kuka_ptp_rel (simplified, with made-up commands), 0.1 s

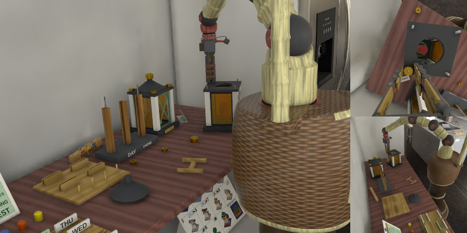R joints 39 53 17 51 0 59 -72, 640 -497 224, 0 0 -100, -54 84 0, 33. Torso joints 425. Base. Camera -476 1175 697, 60 -74 -31, -79 -61 -7

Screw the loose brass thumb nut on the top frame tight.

GRIP(13.1)
